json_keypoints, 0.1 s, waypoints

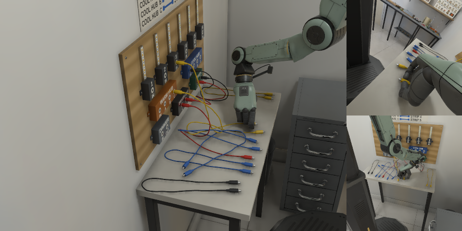R 384 46 1, -12 -7 -99, -50 87 0, 0, tips 21 43 128, 24 69 131, 8 54 76, -14 52 67. Base. Camera -223 1052 780, 61 -59 -53, -72 -69 -6
{"arm": {"points": [398.0, 55.2, 119.7, 389.1, 37.8, 0.9, 379.1, 55.1, 0.8], "thumb": [21.4, 43.3, 128.0], "index": [24.5, 69.4, 130.7], "middle": [8.4, 53.8, 75.9], "ring": [-13.8, 51.7, 67.2]}, "base": [0.0, 0.0, 0.000]}

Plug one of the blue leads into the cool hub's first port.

{"arm": {"points": [398.0, 55.3, 119.8, 390.3, 36.7, 0.9, 378.4, 57.2, 0.9], "thumb": [22.0, 39.1, 128.0], "index": [24.0, 73.6, 130.5], "middle": [8.4, 53.4, 76.2], "ring": [-13.7, 50.9, 67.8]}, "base": [1.0, 0.0, 0.000]}
